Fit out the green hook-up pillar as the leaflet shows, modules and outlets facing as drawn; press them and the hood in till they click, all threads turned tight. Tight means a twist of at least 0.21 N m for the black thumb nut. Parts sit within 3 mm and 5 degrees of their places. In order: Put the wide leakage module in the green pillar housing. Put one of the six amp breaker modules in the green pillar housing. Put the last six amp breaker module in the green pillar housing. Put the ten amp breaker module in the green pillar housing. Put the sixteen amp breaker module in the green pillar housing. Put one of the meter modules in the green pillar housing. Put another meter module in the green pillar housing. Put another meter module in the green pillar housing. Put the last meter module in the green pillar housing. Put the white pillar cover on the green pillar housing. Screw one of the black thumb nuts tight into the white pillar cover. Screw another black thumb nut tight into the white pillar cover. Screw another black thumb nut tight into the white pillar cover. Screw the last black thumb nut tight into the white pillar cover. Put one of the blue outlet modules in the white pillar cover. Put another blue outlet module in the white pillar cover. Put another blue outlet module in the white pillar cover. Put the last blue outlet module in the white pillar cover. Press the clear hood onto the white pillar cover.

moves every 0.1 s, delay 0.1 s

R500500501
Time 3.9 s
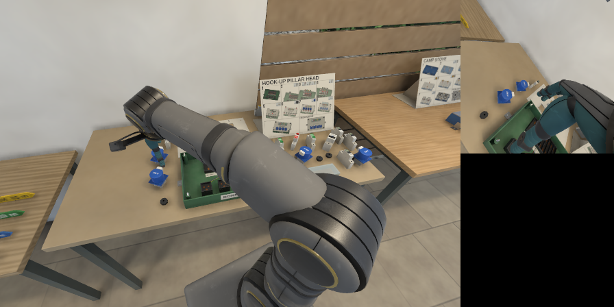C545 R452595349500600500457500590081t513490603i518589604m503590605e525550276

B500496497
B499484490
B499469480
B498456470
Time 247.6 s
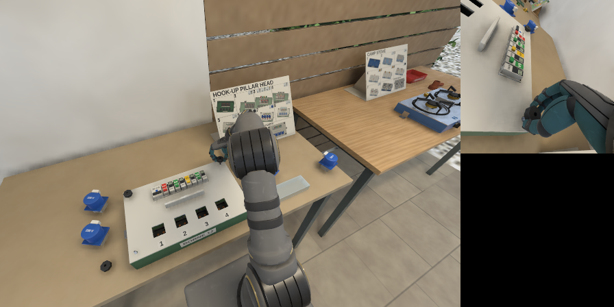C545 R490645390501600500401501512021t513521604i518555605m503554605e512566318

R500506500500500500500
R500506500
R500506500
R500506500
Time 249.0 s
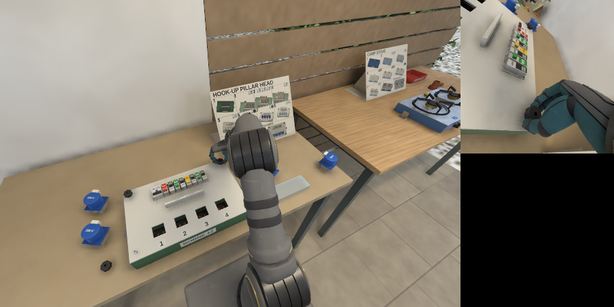C545 R490649390501600500401501512020t514522604i517554605m504554605e512568320

R500501501500537500500
R500501501501547500500
R500501502501553500500t500516496i500492498
R500501501501546500500
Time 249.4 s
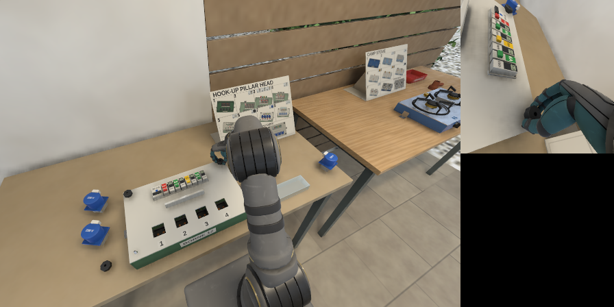C545 R490649390501600500410501544020t515522604i517554605m504553605e511563314

R500501501501530500500
R501501501500515500500
hold
hold
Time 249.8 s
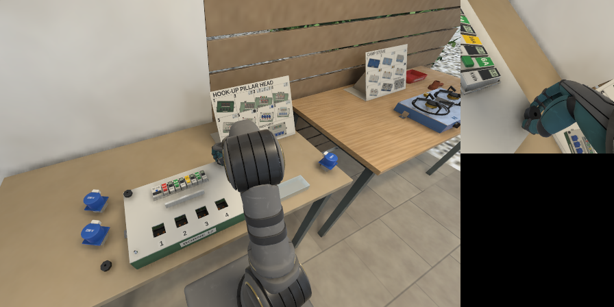C545 R490649390501600500434501575020t514521605i518554605m504554605e510559307

hold
hold
R501499500500500501500t500509498i500496499m500497499
R502498501t500499500i500499500m500499500
R501498503i500501500m500501500
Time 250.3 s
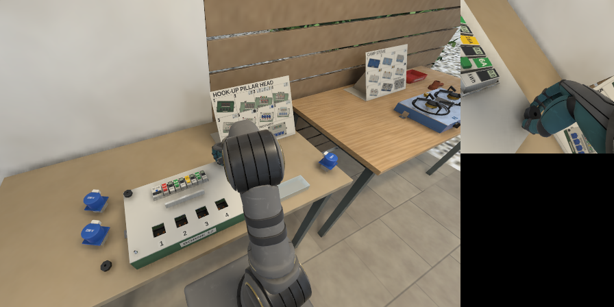C545 R490648390501600500435501576020t514521605i518554605m504554605e510559307

R497498504500500501500t500498500i500501500m500501500e495502502
R489498504t500498500i500502500m500502500
R480499503t499498500i500503500m500503500
R476500508t499495499i500509500m500510500
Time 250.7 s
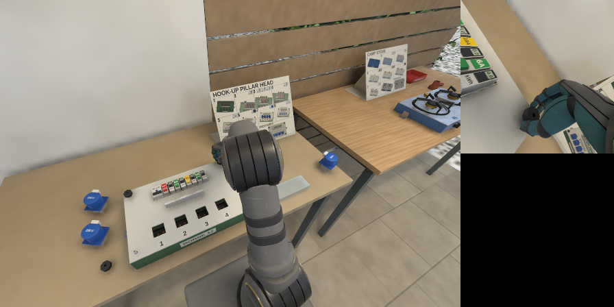C545 R489648391500600500435500576026t514517605i518556605m504555606e510559307

R477500514t500497499
R486500521t500501499
R498500525t499505499
R511500522t496508499i500501500
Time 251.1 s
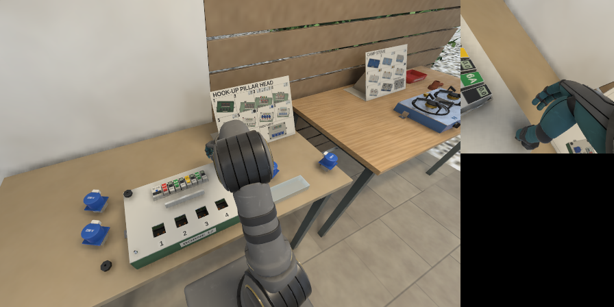C545 R483648394500600500435500576047t516505604i518564605m504564606e506562309

R522500516t492509500
R528500504t490507500
R528501491t488499501
R517502480t488492501
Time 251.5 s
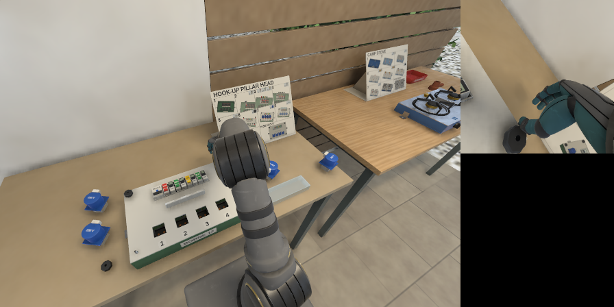C546 R488648399500600500436500577029t516523603i518565605m504565606e508563312

R502502475t492489501
R487500479500499500500t496490500
R479500488t500493500
R477500500t503496501
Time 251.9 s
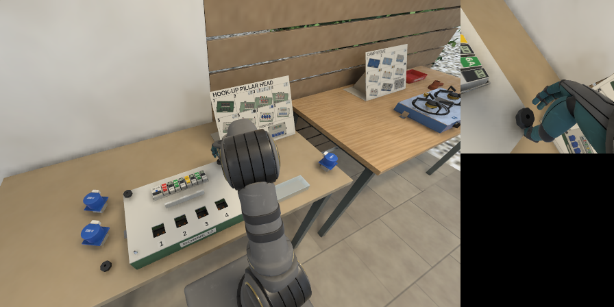C545 R488648392500600500435500576041t505511604i518565605m504565606e509560308

R479500511t506500501
R487500520t508505501
R497500525t508511501
R510500523t502516500
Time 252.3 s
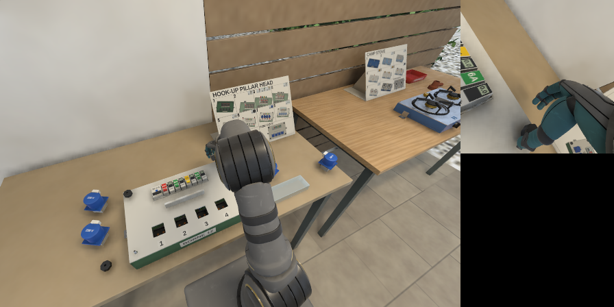C545 R483648394500600500435500576054t512499604i518565605m504565606e507561310

R521501518t495518500
R527501506t493518500
R528501495t487514500
R520501485t483505500
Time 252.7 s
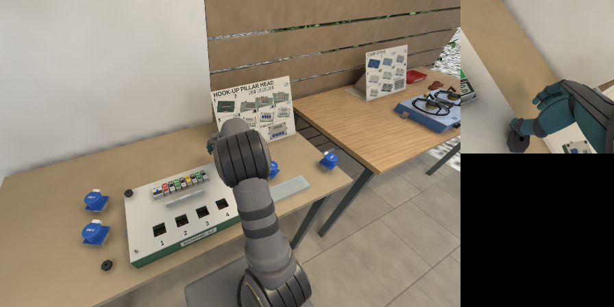C545 R486648398499600499435500576037t530516603i518565605m504565606e508563313

R507502477t484492502
R492502478t484484503e499492486
R482501483t490477504
R477502494t496473504
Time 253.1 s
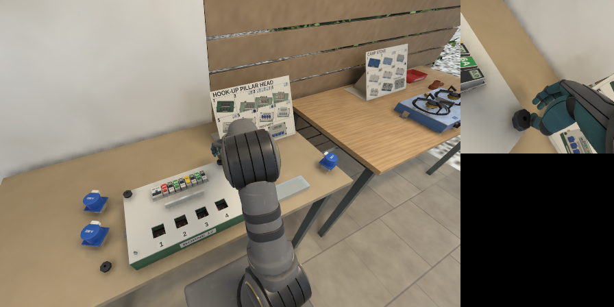C546 R489648394500600501435499576018t506535599i518565605m504565606e509561308

R478502505t505471504
R486502513t513472504
R496502518t519476504
R509502516t524482503
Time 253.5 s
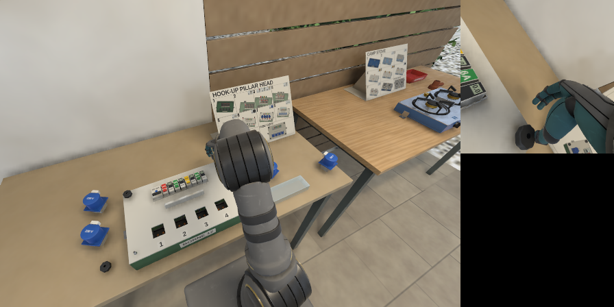C546 R483648396500600500434500575040t492512601i518565605m504565606e506563310

R518502510t525487502
R522503498t523492501
R522502487t520495500
R512501479t516499500
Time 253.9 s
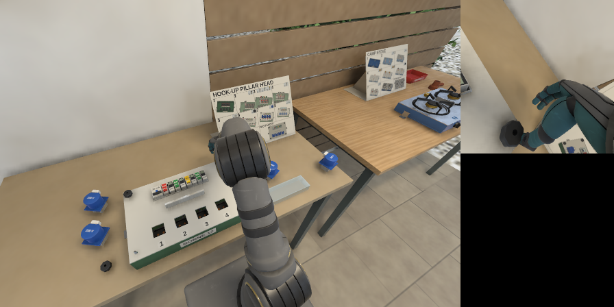C546 R487648399500600500434500575050t510503604i518565605m504565606e507564313

R500500476t510504500
R488500481t497509501
R480500488t490511501
R478500500t489509500
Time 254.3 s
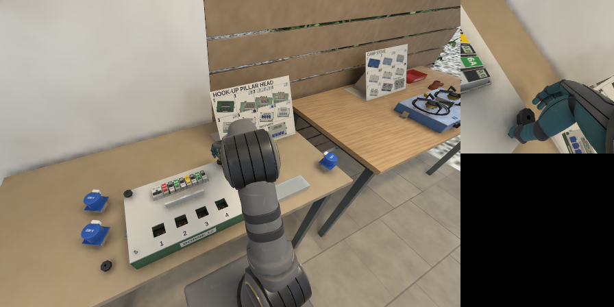C545 R489649393500600500435500576049t524504604i518565605m504565606e509560309

R480500511
R489500520t496504500
R499500524t496504500
R512500522t495505500
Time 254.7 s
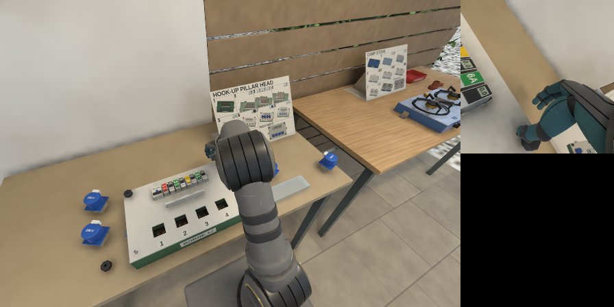C545 R482649395500600500435500576043t517509605i518565605m504565606e506563311

R523501516t492505500
R528501503t490501500
R527501490t490495500e508494494
R515501479t494492500
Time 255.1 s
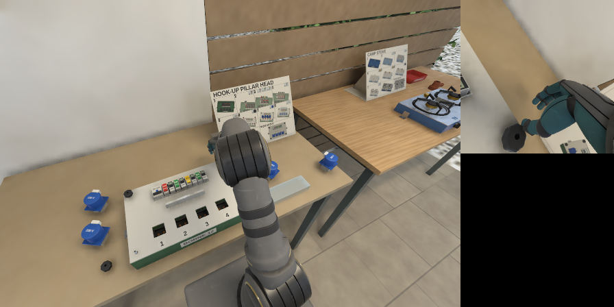C545 R487649399500600500435500576032t513521604i518565605m504565606e508564313

R501500476t499493500
R488500480t503497500
R480500488t505498500
R476500500t507500500
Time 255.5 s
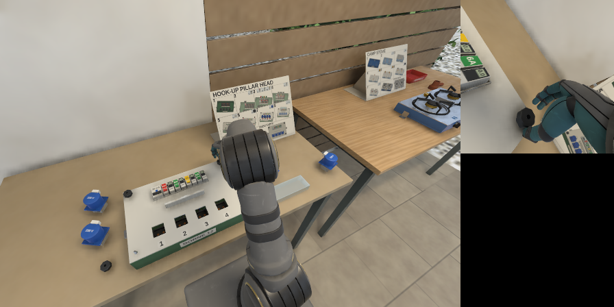C545 R488649392500600500435500576041t507511604i518565605m504565606e509560308

R478500511t508503501
R487500520t507507501
R499500525t503510500
R512499524t499510500
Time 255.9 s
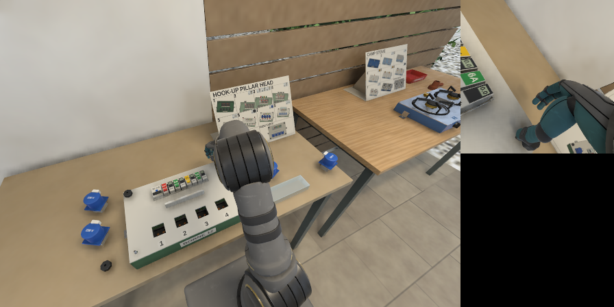C545 R483649394500600500435500576046t517507605i518565605m504565606e506562310

R523498519t495508499
R530497505
R531496490t491498500
R519498475t492494501
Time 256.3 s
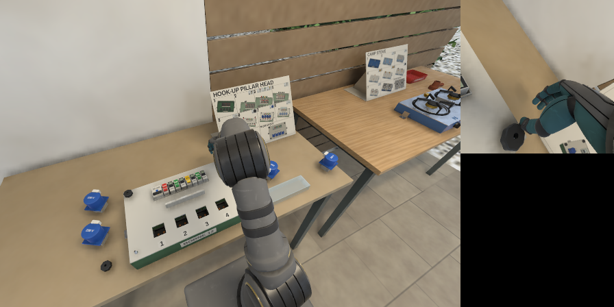C545 R487648400500600500435500576031t518522603i518565605m504565606e507564313

R506501468t495491501
R498502475t499494500
Rt501496500
R499501495t502498500
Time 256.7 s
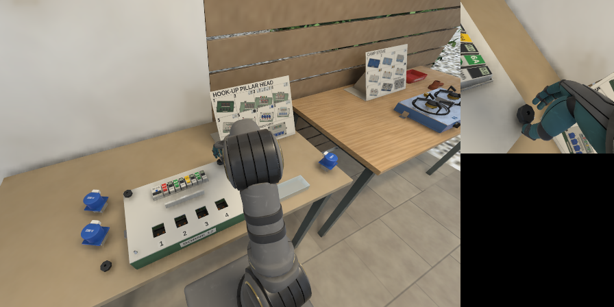C545 R491648392500600500435500576038t510515604i518565605m504565606e511560308

hold
hold
hold
R497501504
R494501506
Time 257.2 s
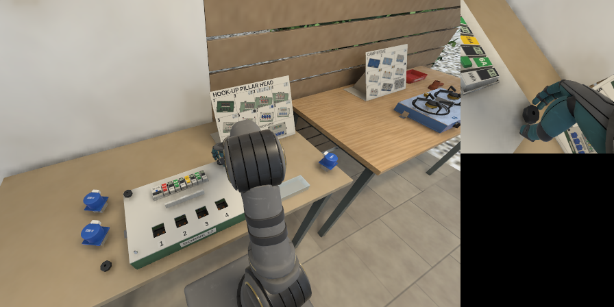C545 R491648390500600500435500576040t512513604i518565605m504565606e511559307

R486501505
R480500502
R478500506
R479500512t501503500
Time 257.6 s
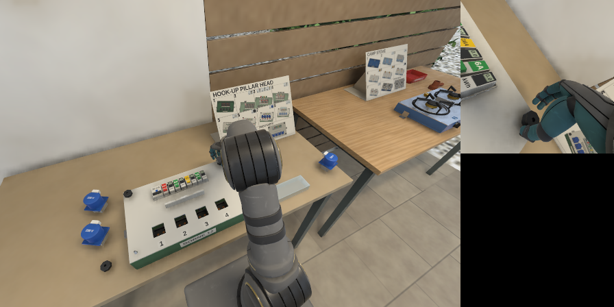C545 R487649391500600500435500576042t511510604i518565605m504565606e509560308

R488500520t502506500
R498500525t500509500
R512499524t497510500
R524498519t493509500
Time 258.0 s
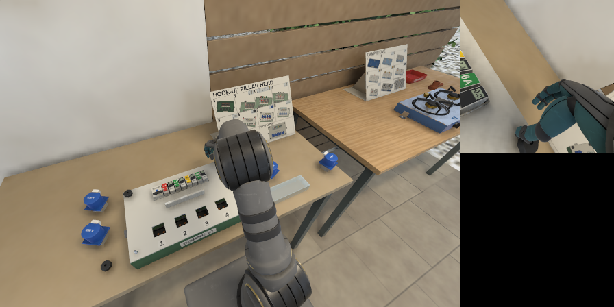C545 R482649396500600499435500576044t519509605i518565605m504565606e507562311

R531497505t491504500
R530496490t492498500
R517498476t497495500e509486483
R505501469t501495500e506486479
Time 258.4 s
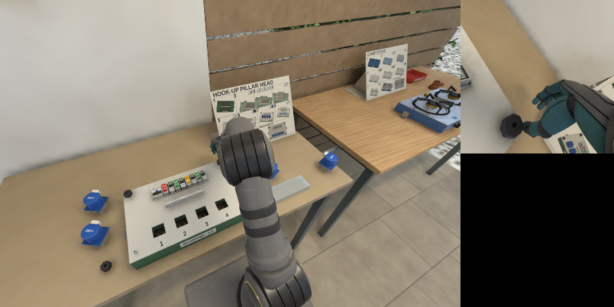C545 R489648398500600500435500576034t511519604i518565605m504565606e509563312

R498503475t502496500
Rt502497500
hold
hold
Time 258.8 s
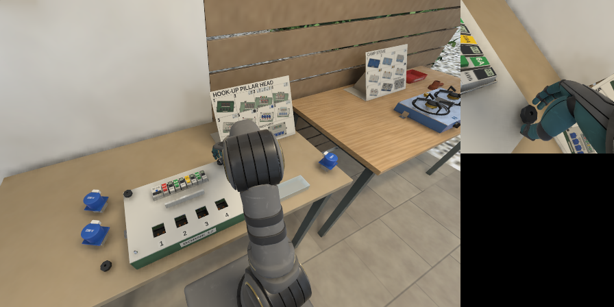C545 R491648391500600500435500576039t512514604i518565605m504565606e510559307

R500500499
hold
hold
R497500504
R493501507
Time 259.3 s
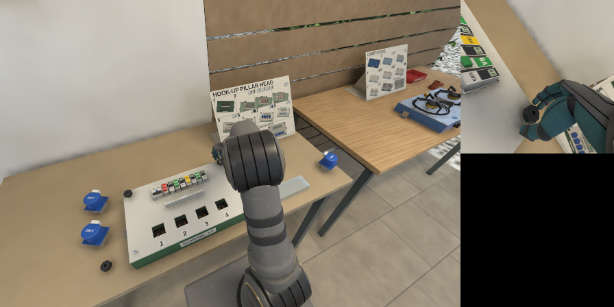C545 R491648390500600500435500576040t513513604i518565605m504565606e511559307

R486501505
R480501502
R478500506
R479500513t501503500
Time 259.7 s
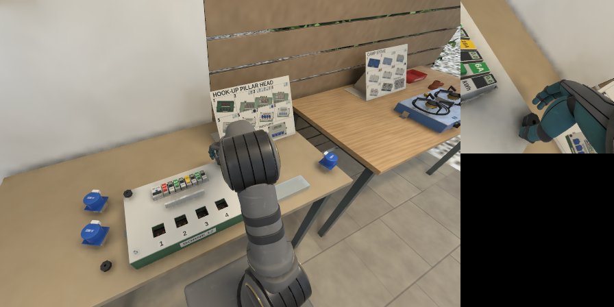C545 R486649391500600500435500576043t512509604i518565605m504565606e509560308

R488500521t501506500
R499500525t500508500
R513499524t497509500
R524498519t493508500
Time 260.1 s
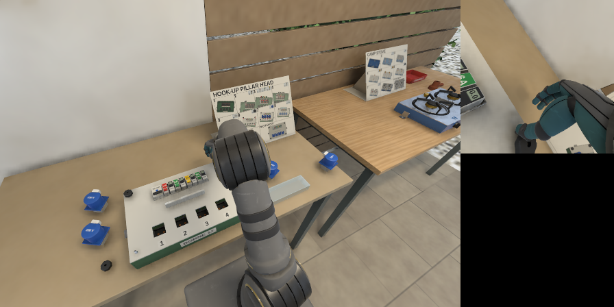C545 R482649397500600499435500576040t519512605i518565605m504565606e506563311

R531497505t491503500
R530496489t492498500
R518497475t497496500
R504501469t501495500
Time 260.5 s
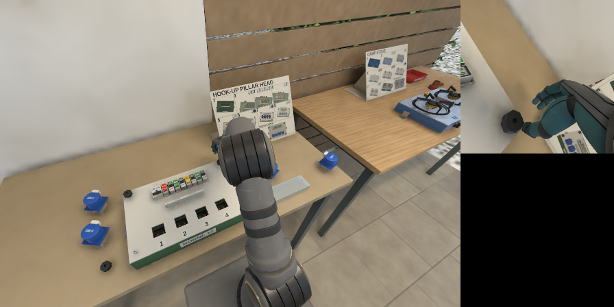C545 R490648398500600500435500576035t511518604i518565605m504565606e508563312

R498503475
hold
hold
hold
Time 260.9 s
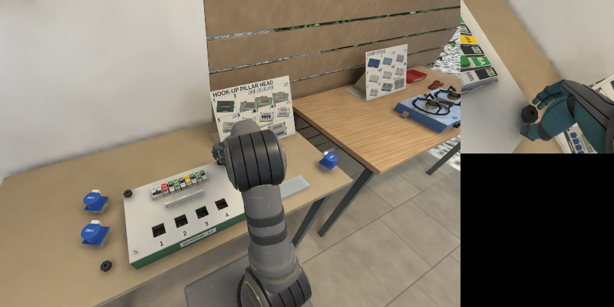C545 R491648390500600500435500576039t512514604i518565605m504565606e511559307

hold
R500500500
Rt500503500i500497500m500497500
Rt500506500i500495500m500494500
R500500500500501500500
Rt500505500i500495500m500494500
